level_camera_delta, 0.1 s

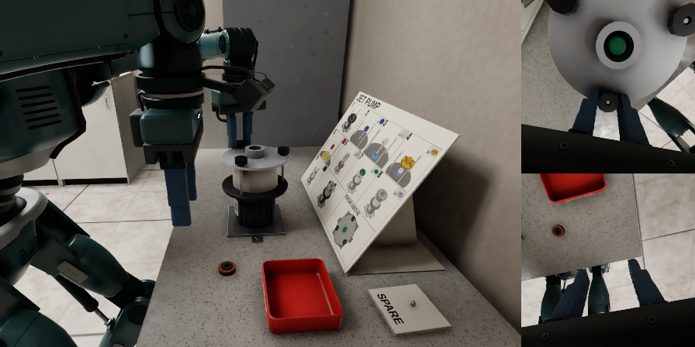R -92 187 343, 0 100 1, 8 1 -100, 50. L -46 224 699, 0 100 0, -86 0 -51, 24. Base. Camera 404, 0 40 92, 100 0 0

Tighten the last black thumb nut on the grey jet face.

R500500500 L500500500500557500476 B500500500
